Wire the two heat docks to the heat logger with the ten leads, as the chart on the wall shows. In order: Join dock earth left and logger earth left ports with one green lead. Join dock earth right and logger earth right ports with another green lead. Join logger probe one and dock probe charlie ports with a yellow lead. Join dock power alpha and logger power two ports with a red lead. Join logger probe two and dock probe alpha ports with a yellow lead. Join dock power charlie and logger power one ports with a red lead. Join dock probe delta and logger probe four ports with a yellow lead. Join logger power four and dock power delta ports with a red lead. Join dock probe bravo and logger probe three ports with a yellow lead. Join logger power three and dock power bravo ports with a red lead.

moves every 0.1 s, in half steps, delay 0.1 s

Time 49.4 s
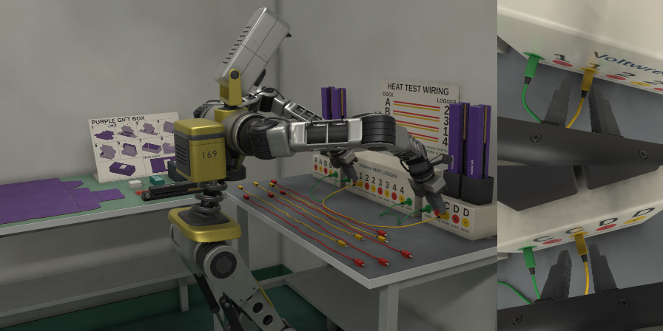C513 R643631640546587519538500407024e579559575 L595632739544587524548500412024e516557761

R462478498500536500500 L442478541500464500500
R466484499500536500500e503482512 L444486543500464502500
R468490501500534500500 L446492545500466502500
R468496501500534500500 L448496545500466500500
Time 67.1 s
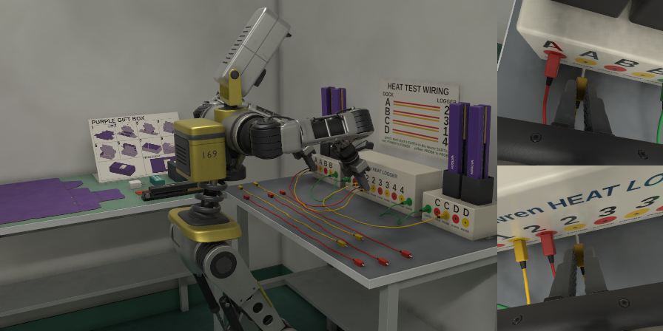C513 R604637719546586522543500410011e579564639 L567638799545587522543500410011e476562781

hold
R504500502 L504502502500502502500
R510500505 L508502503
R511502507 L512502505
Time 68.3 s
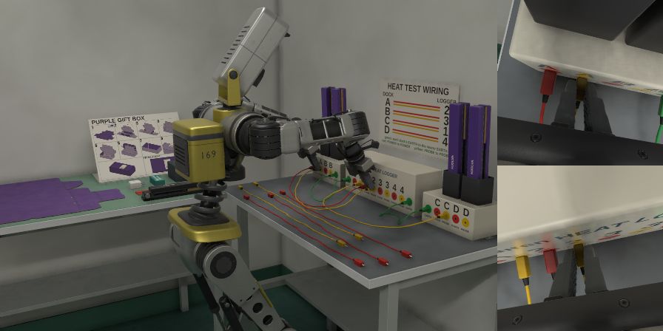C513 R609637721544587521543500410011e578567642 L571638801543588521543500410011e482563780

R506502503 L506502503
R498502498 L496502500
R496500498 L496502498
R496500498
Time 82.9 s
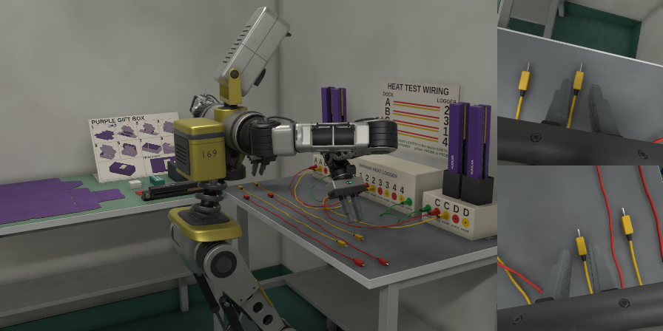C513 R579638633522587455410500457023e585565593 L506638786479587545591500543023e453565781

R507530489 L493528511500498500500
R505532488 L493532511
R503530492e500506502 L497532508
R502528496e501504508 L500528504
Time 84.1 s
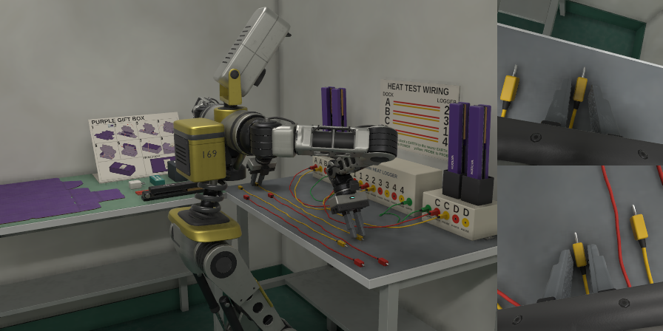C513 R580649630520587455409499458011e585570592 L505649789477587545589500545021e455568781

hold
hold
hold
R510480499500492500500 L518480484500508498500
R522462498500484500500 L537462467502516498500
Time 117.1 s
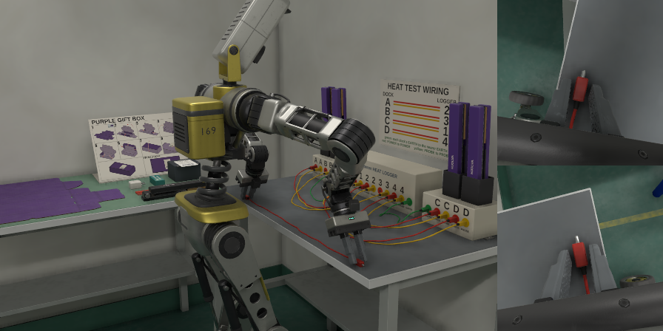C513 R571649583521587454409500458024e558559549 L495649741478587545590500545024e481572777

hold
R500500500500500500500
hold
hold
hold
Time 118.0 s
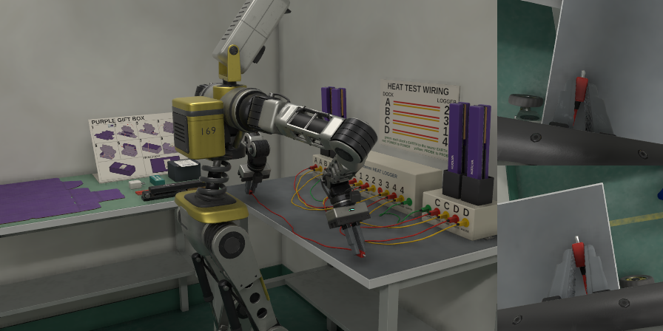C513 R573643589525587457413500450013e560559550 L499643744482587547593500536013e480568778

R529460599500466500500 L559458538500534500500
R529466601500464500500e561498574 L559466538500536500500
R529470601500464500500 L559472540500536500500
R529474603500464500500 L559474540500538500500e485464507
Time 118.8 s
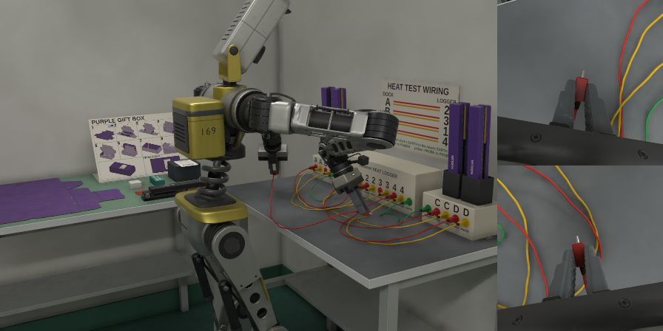C513 R586629634544586475452499412013e582559581 L525629761508587549598501483013e474554781

R524488605502464498500 L557486539500536498500
R524490605500464498500 L557490539500538498500
R522492607500462500500 L553492537500538500500
R520494604502462500500 L553494535502538500500
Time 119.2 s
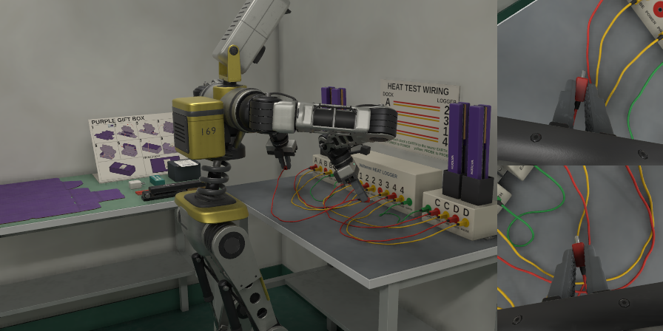C513 R591627660549586490482499402013e586557601 L539627770523587544588500453013e470551782

R520496604502464500500 L553498537502538500500
R520500604500464500500 L553500537500538500500
R520504604500462500500 L553504537500538500500e502490500
R521508602502462500500 L553508535500536500500e512492499
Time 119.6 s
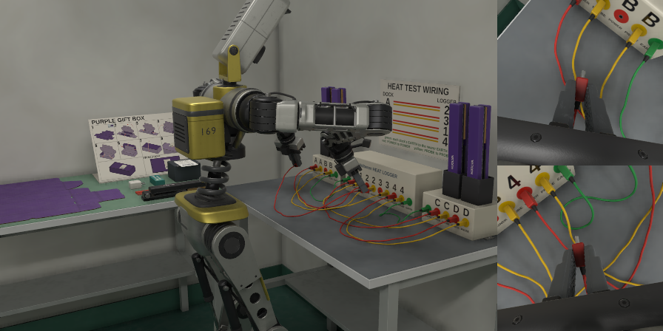C513 R595626680550586502506499400013e586556611 L549626777533587537574500433013e469550782

R523516599502464500500 L555514535500536500500e516498499
R527524595502464500500 L555522535500536500500e528500497
R534532584500466500500 L557532535500534498500
R542540568500472500500 L559538534500528498500
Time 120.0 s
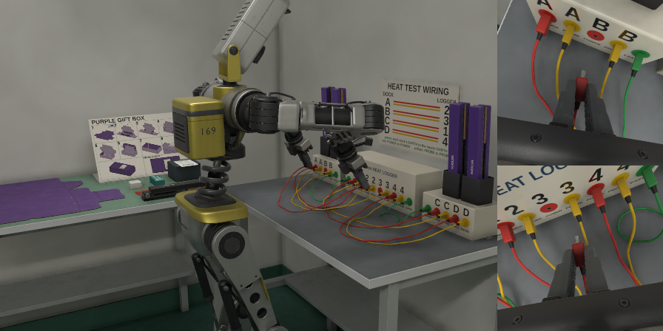C513 R601630702548586516533500406013e584558624 L561630785542587527553500415013e474549781

R544540546502484500500 L552538527500518500500
R538532526502492500500 L541530518
R521518508 L521514510
R508506499 L506504503
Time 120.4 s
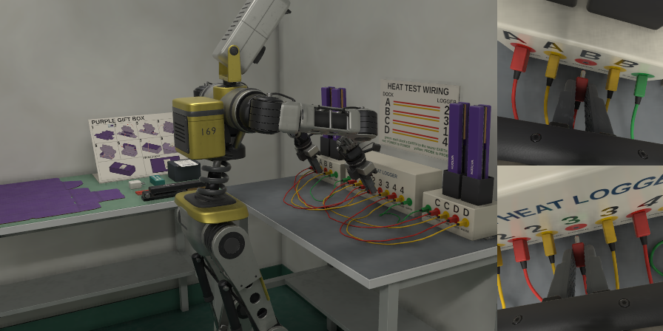C513 R609637711545586522543500410013e581563632 L571638791545587522543500410013e484552779

hold
hold
hold
hold
R504500502 L504500502500502500500
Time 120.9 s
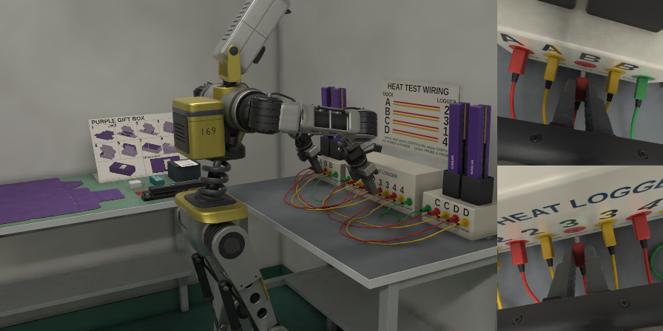C513 R610638711545586522543500410013e581564632 L571638791545586522543500410013e485553779

R510502505 L510500505
R511502507 L512500505
R511500507 L512500505
R515498507 L516500505
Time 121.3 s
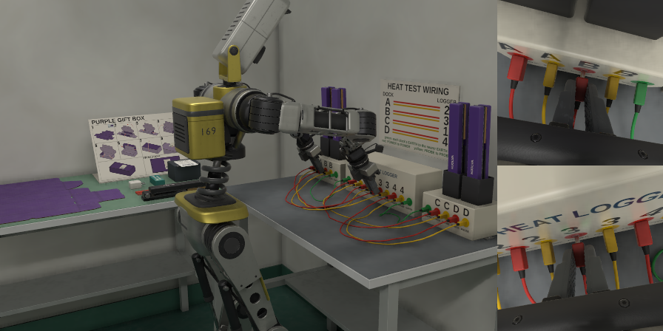C513 R611638712545586522543500410013e581564633 L573638792545587521543500410013e486553779

R519500508 L519500510
R523500510 L521500510
R525500512 L525500512
R521500510
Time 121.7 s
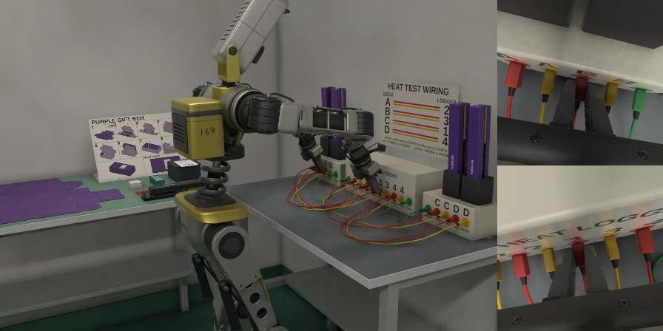C513 R613638713544587521543500410013e580565635 L575638793544587521543500410013e489554778

hold
hold
R508500503 L506500503
R498500498 L496500500
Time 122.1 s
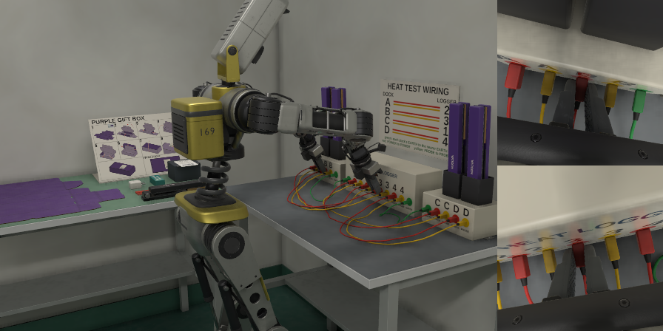C513 R613638713545587521543500410013e580565635 L575638793545587521543500410013e489554778

R496500498 L496500498
R496500498 L496500498
hold
hold
R498500498500502500510 L498500500500500500510
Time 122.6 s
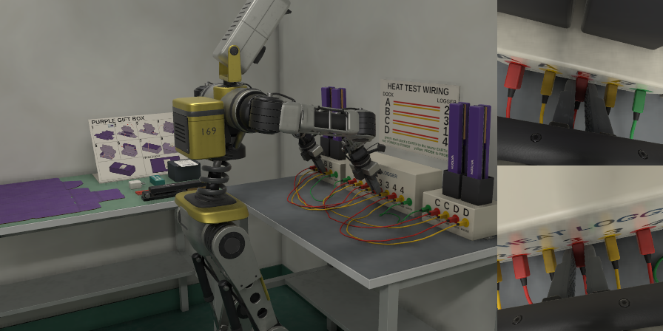C513 R613638713546586522543500410013e581564634 L575638793546586522543500410013e488553778

R500500500 L500500500
hold
hold
hold
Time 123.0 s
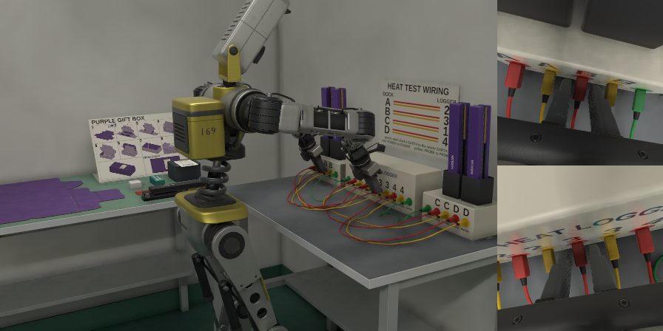C513 R613638713546586522543500410023e580564634 L575638792546586522543500410023e488554778

hold
R485478491 L482476494
R470454479 L465452489
R455438468 L445438485
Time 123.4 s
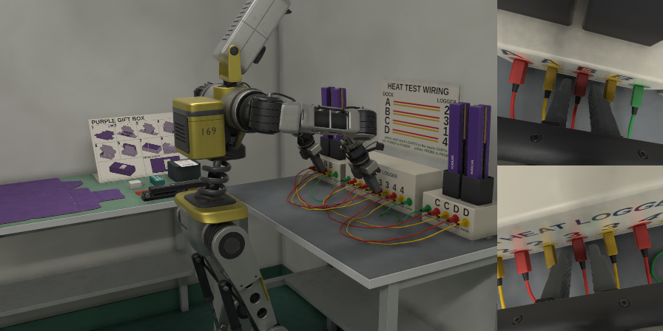C513 R611635711546586522543500410023e581563633 L573635792546586522543500410023e486552779

R446436459 L433438482
R440438452 L427438483
R438440450498500502537 L423440485500500502537
R442446450 L425448485
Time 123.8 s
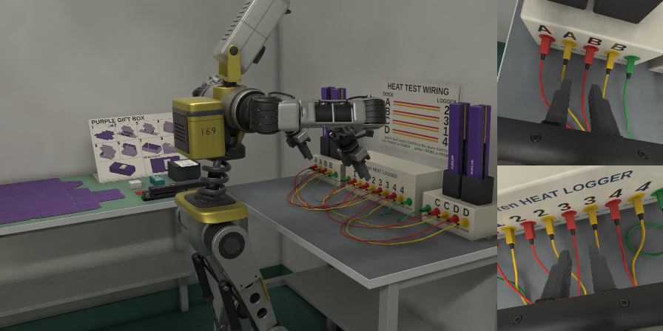C513 R599621702546586522543500410024e585554623 L558621788546586522543500410026e469547782

R448454455 L433456488
R457464462500500500500 L445464491
R469474471 L457474492
R483486484 L476486496
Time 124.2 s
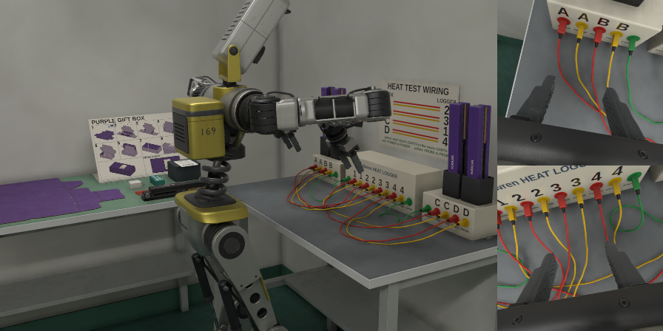C513 R588611693546586522543500410060e586548615 L544612786545586522543501410060e451547781

hold
hold
hold
hold
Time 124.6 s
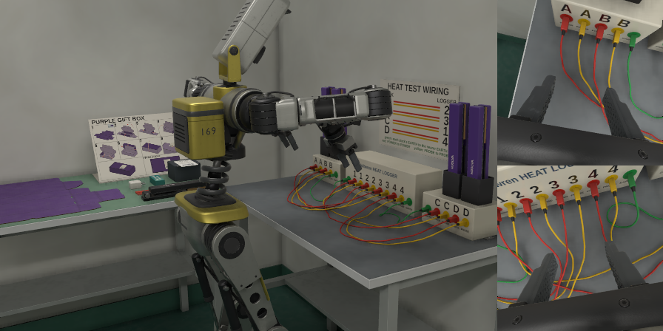C513 R587610692546586522543500410060e586546614 L543610785545587522543501410060e448548780

hold
hold
hold
hold
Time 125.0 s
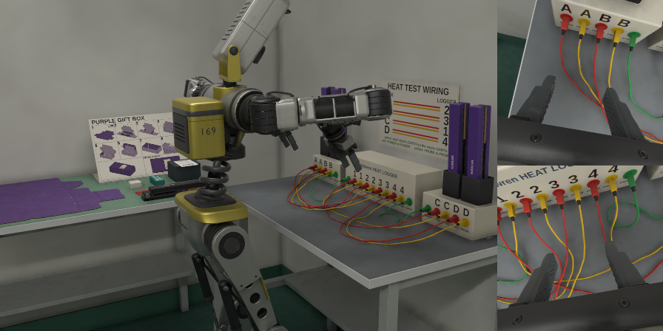C513 R587610692546586522543500410060e586546614 L543610785545587522543501410060e448548780

hold
hold
hold
hold
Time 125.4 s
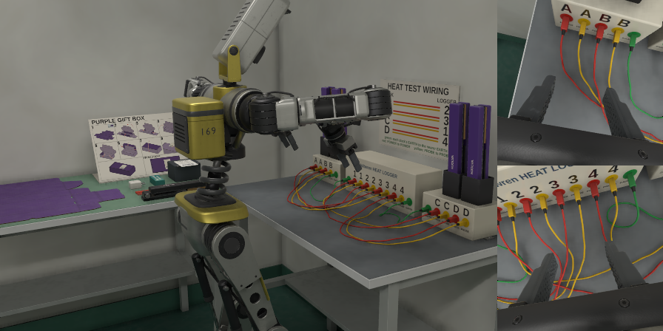C513 R587610692546586522543500410060e586546614 L543610785545587522543501410060e448548780

done
